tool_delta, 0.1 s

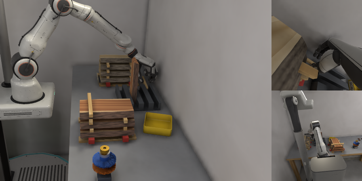R 118 677 1549, 12 99 -3, 98 -11 15, 30, tips 21 40 177, 34 92 178, 9 92 178, -14 57 94, -30 55 85. Base. Camera 741, 3 44 90, 100 -8 0

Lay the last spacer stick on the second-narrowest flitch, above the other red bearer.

R500500514500500501500t500501500i500500500m500500500r499500499l500500500 B500500500
